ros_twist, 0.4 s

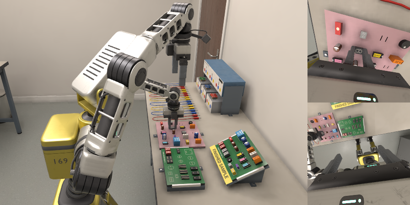R 337 52 476, 0 0 -100, 0 -100 0, 110. L 410 436 14, 0 0 -100, 100 -5 0, 24. Base. Camera 149 -753 793, 11 88 -46, 99 -12 1

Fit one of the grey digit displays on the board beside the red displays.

right_twist: {linear: {x: 0.000, y: 0.000, z: 0.000}, angular: {x: 0.00, y: 0.00, z: 0.00}}
right_gripper: {position: 0.110}
left_twist: {linear: {x: -0.004, y: -0.018, z: 0.059}, angular: {x: 0.00, y: 0.00, z: 0.00}}
left_gripper: {position: 0.000}
cmd_vel: {linear: {x: 0.000, y: 0.000}, angular: {z: 0.000}}
